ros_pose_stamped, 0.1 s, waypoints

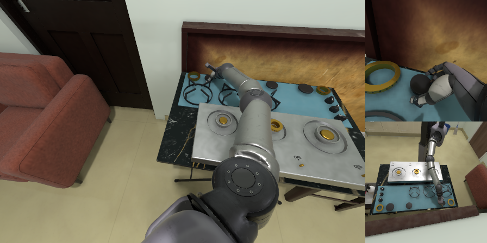R 548 -631 735, 48 19 -86, 37 -93 0, 43, tips 13 2 104, 12 77 105, 5 37 62, -8 34 55. Base. Head -40 55. Camera 106 -49 1295, 44 -37 -82, -64 -77 0
pose: {position: {x: 0.5475, y: -0.6314, z: 0.7347}, orientation: {x: -0.946, y: -0.183, z: -0.263, w: 0.049}}
gripper: {position: 0.0426}
thumb: {thumb_x: 0.0125, thumb_y: 0.0018, thumb_z: 0.1043}
index: {index_x: 0.0121, index_y: 0.0775, index_z: 0.1052}
middle: {middle_x: 0.0053, middle_y: 0.0366, middle_z: 0.0623}
ring: {ring_x: -0.0083, ring_y: 0.0337, ring_z: 0.0553}
base: {forward: 0.0000, left: 0.0000, turn_left: 0.000}
head: {pan: -0.698, tilt: 0.960}

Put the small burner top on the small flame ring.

pose: {position: {x: 0.5476, y: -0.6315, z: 0.7349}, orientation: {x: -0.944, y: -0.192, z: -0.262, w: 0.052}}
gripper: {position: 0.0341}
thumb: {thumb_x: 0.0126, thumb_y: 0.0080, thumb_z: 0.1043}
index: {index_x: 0.0125, index_y: 0.0707, index_z: 0.1052}
middle: {middle_x: 0.0052, middle_y: 0.0366, middle_z: 0.0630}
ring: {ring_x: -0.0083, ring_y: 0.0336, ring_z: 0.0561}
base: {forward: 0.0006, left: 0.0004, turn_left: 0.000}
head: {pan: -0.696, tilt: 0.960}
